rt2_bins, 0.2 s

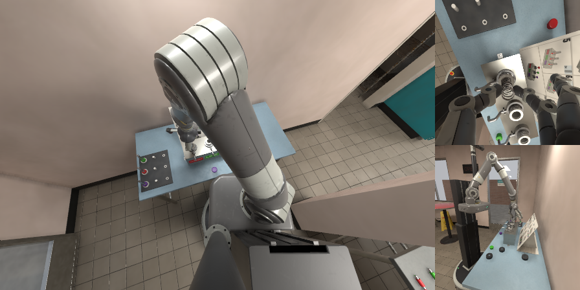R 398 309 205, 8 7 -99, 100 -3 7, 18, tips 0 -22 175, 30 95 177, 0 20 177, -30 95 176. Base. Head 0 63. Camera 3 156 944, 45 0 -89, -1 -100 0

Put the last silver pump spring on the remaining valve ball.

0 128 128 125 128 128 128 249 128 128 128 128 128 128 128 128 128 128 128 128 128 128 128 128 128
